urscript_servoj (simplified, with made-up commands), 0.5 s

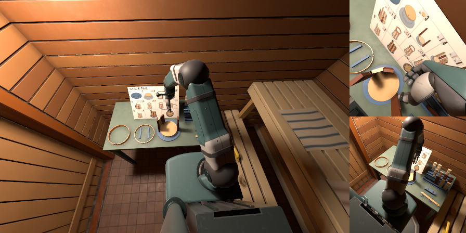R joints -18 48 91 42 10, 531 173 1009, -61 -8 -79, 78 10 -62, 30, tips 15 24 124, 24 69 125, 7 69 125. Torso joints 807. Base. Head -4 58. Camera 9 168 1744, 53 -4 -85, -7 -100 0
servoj([-0.3101, 0.8401, 1.5933, 0.7288, 0.1780])
rq_move(176)
set_thumb([0.015, 0.024, 0.124])
set_index([0.024, 0.069, 0.125])
set_middle([0.007, 0.069, 0.125])
set_torso([0.807])
set_base([0.000, 0.000, 0.0000])
set_head([-0.0674, 1.0106])

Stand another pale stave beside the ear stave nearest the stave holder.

servoj([-0.0522, 0.7942, 1.6955, 0.7517, 0.8740])
